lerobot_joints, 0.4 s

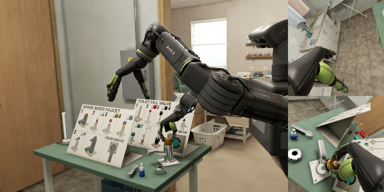R joints 112 60 -124 126 -128 72 -84, 455 -273 127, -1 0 -100, 93 -36 -1, 31, tips 14 23 124, 25 69 126, 6 70 125, -10 43 56, -22 41 51. L joints 109 31 -69 80 73 -98 45, 568 161 421, 0 0 -100, -100 0 0, 96, tips 15 12 123, 21 -106 124, 4 -106 125, -13 -107 122, -28 -104 102. Torso joints 462. Base. Camera 420 1055 572, 11 -98 -16, -99 -10 -5
{"right_j1.pos": 112.1, "right_j2.pos": 60.1, "right_j3.pos": -123.7, "right_j4.pos": 126.0, "right_j5.pos": -128.3, "right_j6.pos": 72.3, "right_j7.pos": -84.1, "right_grip.pos": 33, "right_thumb_x.pos": 14.1, "right_thumb_y.pos": 23.0, "right_thumb_z.pos": 124.3, "right_index_x.pos": 25.0, "right_index_y.pos": 69.1, "right_index_z.pos": 125.9, "right_middle_x.pos": 5.6, "right_middle_y.pos": 69.8, "right_middle_z.pos": 125.4, "right_ring_x.pos": -10.1, "right_ring_y.pos": 43.2, "right_ring_z.pos": 55.9, "right_little_x.pos": -21.8, "right_little_y.pos": 41.5, "right_little_z.pos": 50.9, "left_j1.pos": 108.9, "left_j2.pos": 31.2, "left_j3.pos": -69.2, "left_j4.pos": 79.7, "left_j5.pos": 72.7, "left_j6.pos": -97.9, "left_j7.pos": 44.5, "left_grip.pos": 100, "left_thumb_x.pos": 15.1, "left_thumb_y.pos": 12.0, "left_thumb_z.pos": 123.1, "left_index_x.pos": 21.1, "left_index_y.pos": -105.6, "left_index_z.pos": 124.2, "left_middle_x.pos": 4.0, "left_middle_y.pos": -106.2, "left_middle_z.pos": 125.3, "left_ring_x.pos": -12.5, "left_ring_y.pos": -106.9, "left_ring_z.pos": 121.5, "left_little_x.pos": -28.1, "left_little_y.pos": -104.4, "left_little_z.pos": 102.2, "t1.pos": 461.7, "forward.pos": 0.0, "left.pos": 0.0, "turn_left.pos": 0.0}

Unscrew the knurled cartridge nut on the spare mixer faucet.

{"right_j1.pos": 114.3, "right_j2.pos": 70.6, "right_j3.pos": -125.9, "right_j4.pos": 123.5, "right_j5.pos": -120.7, "right_j6.pos": 48.2, "right_j7.pos": -127.0, "right_grip.pos": 17, "right_thumb_x.pos": 17.9, "right_thumb_y.pos": 57.5, "right_thumb_z.pos": 111.8, "right_index_x.pos": 21.3, "right_index_y.pos": 47.6, "right_index_z.pos": 118.9, "right_middle_x.pos": 5.8, "right_middle_y.pos": 50.8, "right_middle_z.pos": 117.4, "right_ring_x.pos": -10.0, "right_ring_y.pos": 42.8, "right_ring_z.pos": 55.8, "right_little_x.pos": -21.4, "right_little_y.pos": 41.4, "right_little_z.pos": 51.1, "left_j1.pos": 108.9, "left_j2.pos": 31.2, "left_j3.pos": -69.2, "left_j4.pos": 79.6, "left_j5.pos": 72.6, "left_j6.pos": -97.8, "left_j7.pos": 44.4, "left_grip.pos": 100, "left_thumb_x.pos": 15.1, "left_thumb_y.pos": 12.0, "left_thumb_z.pos": 123.1, "left_index_x.pos": 21.1, "left_index_y.pos": -105.6, "left_index_z.pos": 124.2, "left_middle_x.pos": 4.0, "left_middle_y.pos": -106.2, "left_middle_z.pos": 125.3, "left_ring_x.pos": -12.5, "left_ring_y.pos": -106.9, "left_ring_z.pos": 121.5, "left_little_x.pos": -28.1, "left_little_y.pos": -104.4, "left_little_z.pos": 102.2, "t1.pos": 461.7, "forward.pos": -0.1, "left.pos": -0.1, "turn_left.pos": 0.0}
